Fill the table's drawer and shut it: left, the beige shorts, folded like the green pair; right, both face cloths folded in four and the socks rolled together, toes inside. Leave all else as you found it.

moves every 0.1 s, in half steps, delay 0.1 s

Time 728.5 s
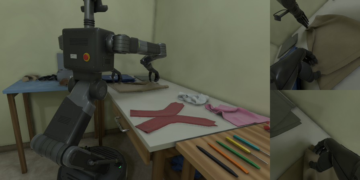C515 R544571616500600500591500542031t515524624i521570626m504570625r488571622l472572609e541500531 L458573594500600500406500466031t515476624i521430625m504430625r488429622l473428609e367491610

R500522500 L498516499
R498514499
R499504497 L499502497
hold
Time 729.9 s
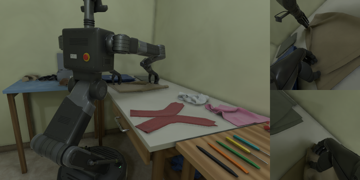C515 R544576616500600500591500542031t515523625i521570626m504570625r488571622l472572609e540502532 L458576594500600500406500466031t515476624i521430625m504430625r488430622l473428609e367494610

R513498500500504500500 L485498493
R513498501m500500501 L485500493
R511500500500504500500 L485500493
R513500501 L484498493
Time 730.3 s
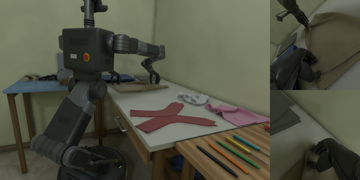C515 R547576616500600500592500540031t515523625i521570626m504570626r488571622l472572609e540502532 L455576593500600500406500466031t515476624i521430625m504430625r487429622l473428609e365494609

R511498500502504501500 L485498493
R513498501502504501500t501501500 L485498493
R513498500500504500500m500501500 L485500493
R513498500 L485500493
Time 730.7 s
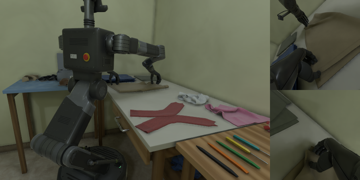C515 R549576617500600500593500537032t515523625i521570626m504569626r488571622l472572609e540503532 L452576592500600500406500466031t515476624i521430625m504430625r487429622l473428609e362494609

R513498501500504500500 L485498493
R513498501 L485498493
R511498500500504500500 L486498492e490498498
R513498500 L486500492r500501500e492496499
